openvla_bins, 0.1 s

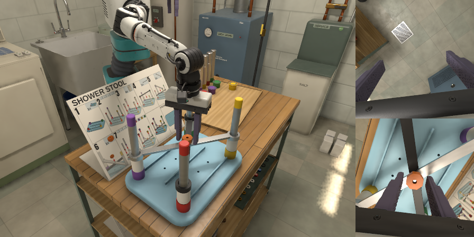R 31 63 750, 1 83 55, -93 -20 32, 46. L -34 -744 1629, 1 83 55, -37 -51 78, 128. Base. Camera 618, 0 -83 -55

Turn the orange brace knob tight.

128 128 128 128 128 128 13 128 128 128 128 128 128 255 128 128 128
